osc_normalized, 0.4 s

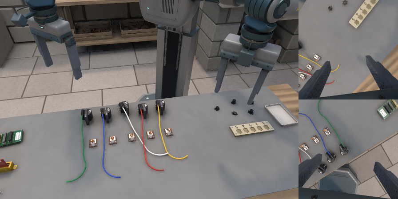R 721 -39 1093, 0 0 -100, 0 -100 0, 128. L 538 482 1085, 0 0 -100, 2 100 0, 86. Camera 1080 514 1498, -63 -38 -68, -52 85 1

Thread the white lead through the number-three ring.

[-0.002, 0.003, 0.001, 0.000, 0.000, 0.001, -1.00, 0.274, -0.308, -0.310, 0.006, -0.005, -0.574, 0.68]
